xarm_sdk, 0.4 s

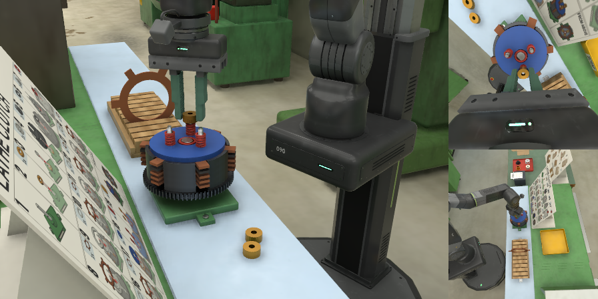R 546 35 144, 0 0 -100, 53 -85 0, 23. Base. Camera 1024 593 429, -64 -64 -43, -71 70 0
arm.set_servo_cartesian([545.6, 34.7, 144.4, -179.8, -0.1, 31.8])
arm.set_gripper_position(180)
base.move(0.0, 0.0, 0.0)

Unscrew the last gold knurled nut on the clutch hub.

arm.set_servo_cartesian([545.8, 34.4, 144.7, -179.8, -0.1, 87.6])
arm.set_gripper_position(120)
base.move(0.1, 0.0, 0.0)
